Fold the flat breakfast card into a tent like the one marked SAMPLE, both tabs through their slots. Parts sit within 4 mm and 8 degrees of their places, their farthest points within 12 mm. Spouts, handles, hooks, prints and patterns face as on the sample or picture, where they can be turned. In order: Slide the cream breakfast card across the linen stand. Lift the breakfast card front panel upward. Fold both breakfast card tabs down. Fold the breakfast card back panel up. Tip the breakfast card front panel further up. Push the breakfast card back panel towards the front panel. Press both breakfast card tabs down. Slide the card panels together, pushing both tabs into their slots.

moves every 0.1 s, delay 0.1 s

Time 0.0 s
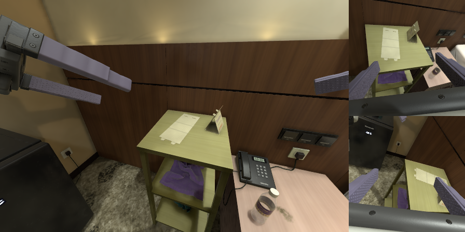C527 R548515282429547553544471585128e624546218 L463518316560552560580462453128e376541289

hold
B505500503
B518500512
B533501521
B542501526
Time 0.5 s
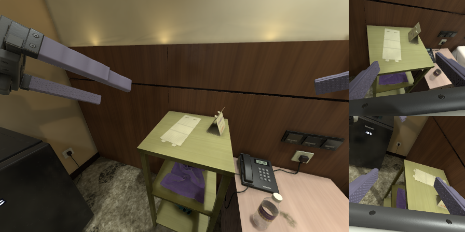C527 R548515282429547553544471585128e624546216 L463518316560552561580462453128e376541289

B540501524
B528500517
B511500507
hold
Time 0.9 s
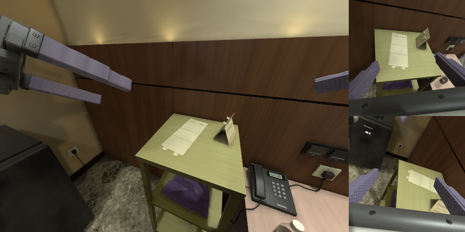C527 R548515282429547553544471585128e624546217 L463519316560552560580462453128e375541288

hold
hold
hold
hold
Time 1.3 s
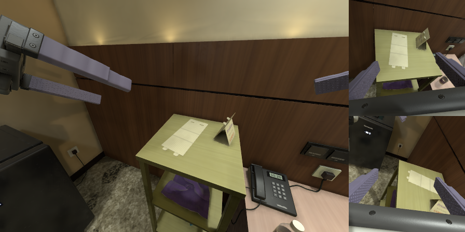C527 R548515282429547553544471585128e624546218 L463518316560552560580462453128e376541289

R499505502502499500500 L502502505499502499500
R498512505504497499500 L505505513498504498500
R497522510508495499500 L510510525496507496500
R495530512511494498500 L514514534495510494500
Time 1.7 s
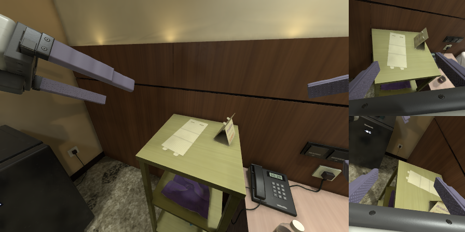C527 R547517283428546553542468585128e624549218 L464519319563552558578460451128e377544291

R494534513512494498500 L517517540495512494500
R493534513513494498500 L519518542495512494500
R492535512514494498500 L522519543496511496500
R492535512514495498500 L523520543497510497500
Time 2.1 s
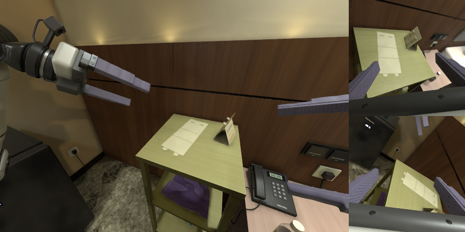C527 R544533290424537554532449580128e622564213 L473528338578550539562448442128e383557296

R492535511514496498500 L524520543498508498500
R491534510514497497460 L524521543499506500472
R491534508514498497460 L525521542500505501500
R490534507514499497460 L528521540501504502500
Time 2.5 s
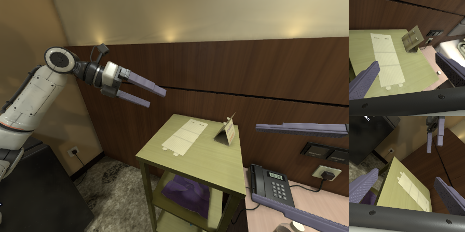C527 R540549294422527557526432568128e617580207 L483537356582550527554445436128e386556301

R490533507514500496500 L530523539502502504500
R489532505514500496500 L531524538503501506500
R489531504514501496460 L531524538504500507500
R489530503514502495460 L532524537504498508500
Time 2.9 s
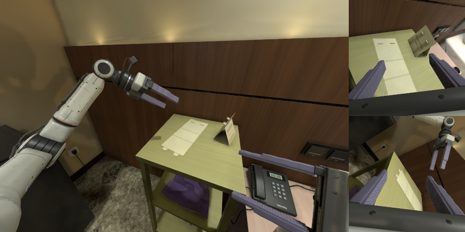C527 R536561297423519561522419554088e609592198 L495547371580554524554450433100e403560314

R488529502514502495460 L533524536504496510500
R489528501513503495460 L533524535505496511500
R489527500513504494463 L534525534506495512500
R488526498513504493500 L534525533506493513500
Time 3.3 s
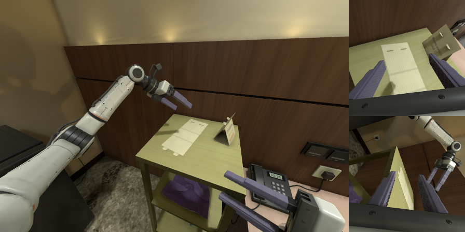C527 R530576298427510568517407532041e599601188 L511560389569565530564464432100e421559322

R488525497512505493500 L535524531506492514500
R488524497512505493500 L534524530507491515500
R487523496512505493500 L532522527507491515500
R488521495511506492500 L528518523506491514500
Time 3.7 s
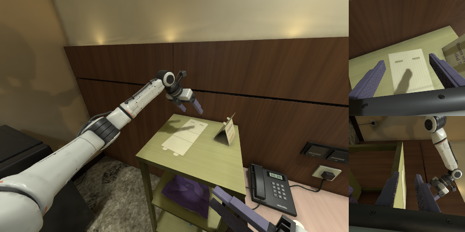C527 R525587297433503574509401512036e590606178 L527571402550576543576485437100e441554326

R491517496508505493500 L520512517505493510500
R493512497506504495500e487503488 L512507511503495506500
R496507498e491502493 L505503506502497503500
hold
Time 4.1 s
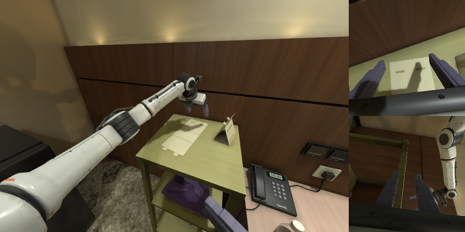C527 R521593295439500579500400500036e582608171 L535577408535579550583499444100e459548325

hold
hold
L500505500500500500460
L500512500500500500460
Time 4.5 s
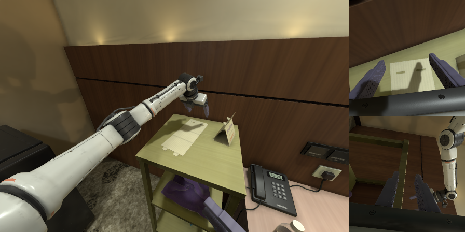C527 R521593295439500579500400500036e581608170 L535577408534579551583500444100e459548325

L500521500500500500460
L500527499
L500526499500500500460
L501521499500500500475
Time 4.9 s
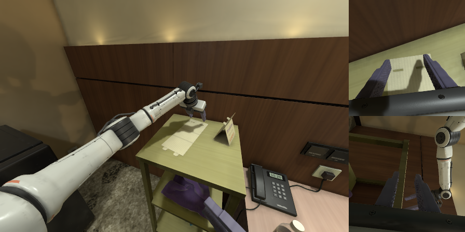C527 R521593295439500579500400500036e582608170 L535587408534579551583500444063e458552325

L500515500
L500511499
L498505496500499500500
L497503491499498500500
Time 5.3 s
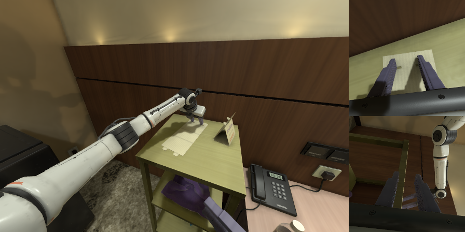C527 R521593295439500579500400500036e582608170 L535592408534578552583500444049e457556325

L494503483499496500500
L492503476499494500500
L490503471499493500500
L488504467499492501500
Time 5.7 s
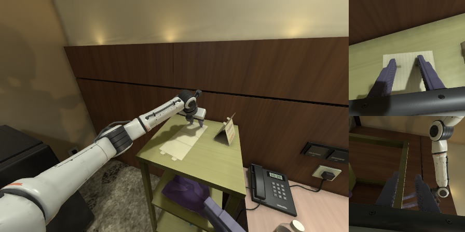C527 R521593295439500579500400500036e582608170 L533592400531578554587500450049e452560325

L487504465498491501500
L488504465498491501500
L488504465499491500500
L487504465499491500500
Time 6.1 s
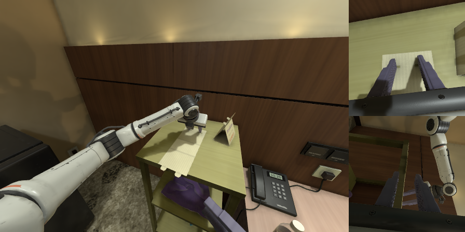C527 R521593295438500579500400500036e582608171 L528592387525578557592500460049e445564324

L488504468498492501500
L490504473498493501500
L493504480498495501500
L496504488499497501500
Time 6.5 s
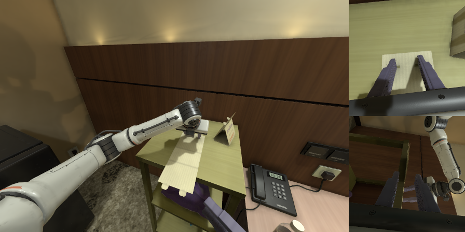C527 R521593295439500579500400500036e582608171 L523592374518578560596500471049e442567323

L498504494
hold
hold
hold
R499500506500500500480
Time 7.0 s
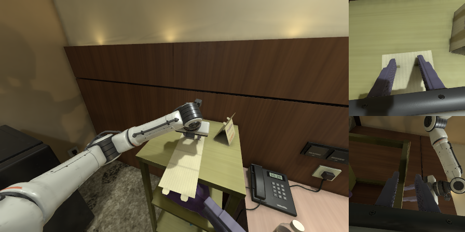C527 R521593295439500579500400500036e582608171 L522592371516578561596500474049e442567323

R497500513500499500500
R493500523500498500500
R489500530500498500500
R487500528
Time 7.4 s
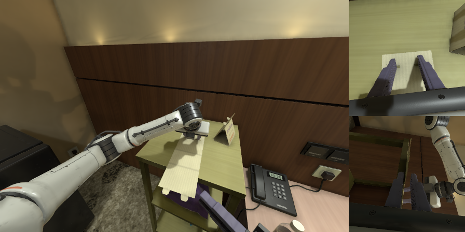C527 R519593302437500578500400500016e580611177 L522592371516578561596500474049e442567323

R487500523
R488500517
R491500511
R495500505
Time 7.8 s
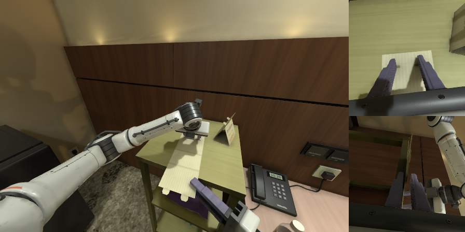C527 R513593312437500577500400500016e575615189 L522592371516578561596500474049e442567323

R499501502
hold
R500500500500499500484
R500500500
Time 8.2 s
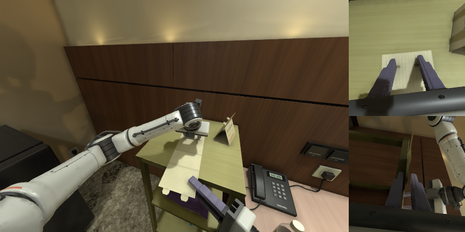C527 R512593313437500577500400500016e574615191 L522592371516578561596500474049e442567323

hold
hold
hold
hold
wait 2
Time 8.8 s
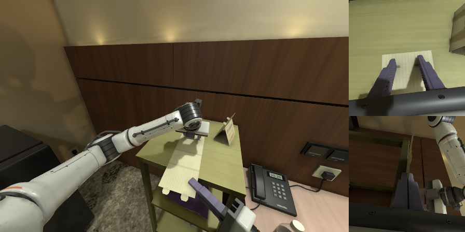C527 R512593312436500577500400500000e574615191 L522592371516578561596500474049e442567323

R500493500497500501500
R501485501493500502500
R501477504489500504500
R503471508487500505500e486503531
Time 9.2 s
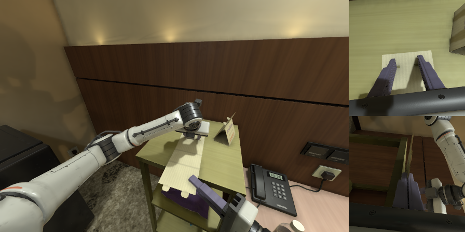C527 R513589313436504577502400507000e573615193 L522592371516578561596500474049e442567323

R504469513485501505500
R505470516485501505500
R506475517486500505500
R506480516486500505500
